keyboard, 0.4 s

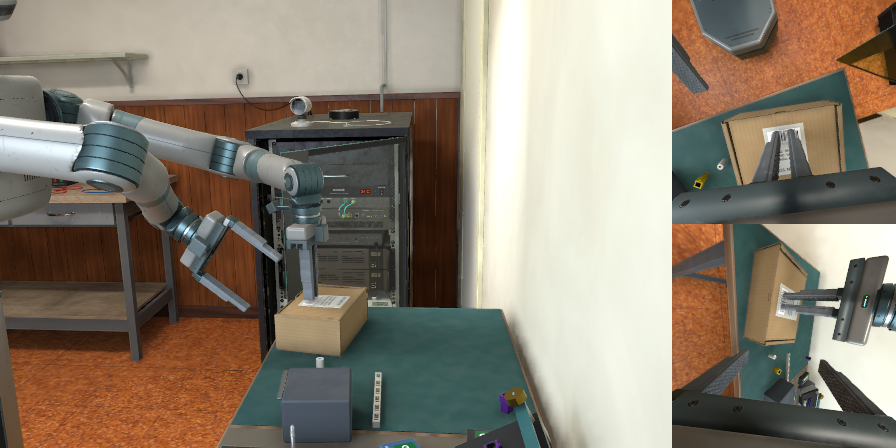R -174 410 1272, 79 57 -21, 55 -82 -15, 128. L -71 469 1362, 2 100 -1, 32 0 95, 14. Base. Camera 1418, -1 22 97, 100 3 0

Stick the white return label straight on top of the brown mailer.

L> a1 f6
